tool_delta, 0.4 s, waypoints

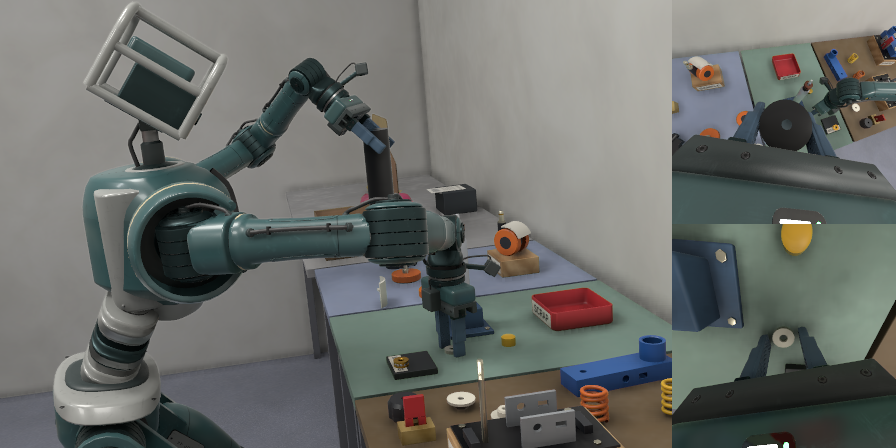R 153 526 1284, 0 100 1, 40 1 -92, 39. L 76 181 1523, 66 70 -25, -35 -1 -94, 52. Base. Camera 539, -2 21 98, 99 11 0

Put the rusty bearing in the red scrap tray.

R500500498500500500501 L501500497500500500490
